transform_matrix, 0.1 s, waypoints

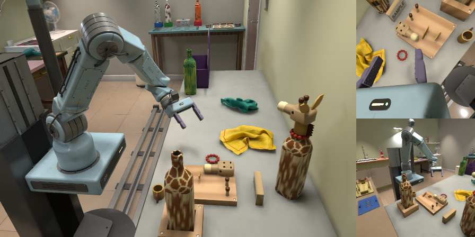R 491 37 189, 57 -55 -61, -72 -70 -3, 72. Camera 603 -760 666, -14 86 -49, 99 13 -6
matrix: 0.408 -0.717 0.565 0.491 -0.457 -0.696 -0.553 0.037 0.790 -0.032 -0.612 0.189; gripper: 0.072

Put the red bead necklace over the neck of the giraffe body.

matrix: 0.502 -0.554 0.664 0.529 -0.348 -0.832 -0.432 0.073 0.792 -0.014 -0.610 0.138
